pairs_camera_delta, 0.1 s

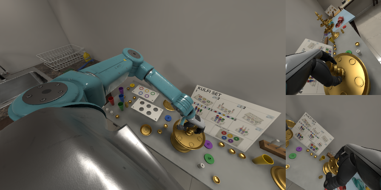R 516 253 150, 0 68 73, 59 -59 55, 34, tips 15 13 110, 15 81 111, 6 43 75. L 262 193 524, -1 68 73, -99 -12 10, 40, tips 15 -19 124, 24 -74 125, 6 -74 125. Base. Head 48 47. Camera 696, 0 -68 -73

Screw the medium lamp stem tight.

R: position x=+0 y=+0 z=+0 grip=-1 thumb thumb_x=+0 thumb_y=+0 thumb_z=-1 index index_x=+0 index_y=+1 index_z=+0 middle middle_x=+0 middle_y=+0 middle_z=+0 | L: position x=+2 y=-2 z=+1 rotation rx=+0.5 ry=-16.7 rz=-18.6 grip=+1 thumb thumb_x=+0 thumb_y=+0 thumb_z=+0 index index_x=+0 index_y=+0 index_z=+0 middle middle_x=+0 middle_y=+0 middle_z=+0 | base forward=+0 left=+0 turn_left=+0.0
